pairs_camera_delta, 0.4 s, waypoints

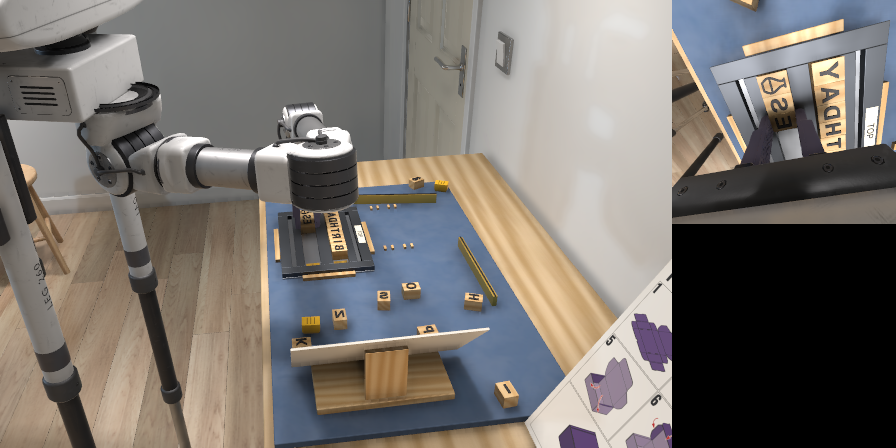R -60 -5 1280, 3 86 50, 99 -8 9, 29. Base. Camera 677, -3 -86 -50

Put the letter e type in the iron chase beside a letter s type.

position x=+0 y=+2 z=+1 rotation rx=+0.2 ry=-0.2 rz=+0.3 grip=+15 | base forward=+0 left=+0 turn_left=+0.0
